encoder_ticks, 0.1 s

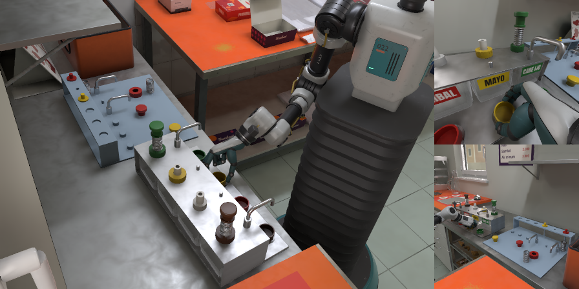R joints -22 9 116 -22 -53 91, 375 -317 837, 51 23 -83, 41 -91 0, 43, tips 16 17 124, 24 75 125, 6 76 125, -10 43 56, -22 42 50. Torso joints 395. Base. Camera 1219 152 1834, -65 -37 -67, -55 83 7
1801,2151,3362,1794,1443,3083,43,16,17,124,24,75,125,6,76,125,-10,43,56,-22,42,50,395,0,0,2048

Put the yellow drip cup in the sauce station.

1801,2152,3358,1794,1446,3085,29,16,20,124,24,73,125,6,73,125,-10,43,55,-21,41,51,395,0,0,2048
